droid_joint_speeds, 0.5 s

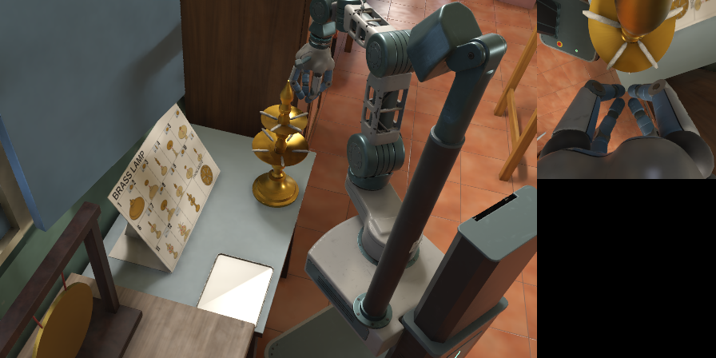R joints 17 -2 1 103 -26 77 33, 530 -75 331, -2 11 -99, 92 -39 -6, 15, tips 0 -17 158, 17 0 157, 0 17 157, -17 0 157. Torso joints 572. Base. Camera -376 748 1217, 55 -43 -72, -56 -83 7

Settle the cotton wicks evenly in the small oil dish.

[-0.15, 0.21, -0.43, 0.41, -0.18, -0.10, 1.29, 0.90, 0.000, 0.000, 0.000, 0.000, 0.000, 0.000, 0.000, 0.000, 0.000, 0.000, 0.000, 0.000, -0.001, 0.000, 0.000, 0.000]
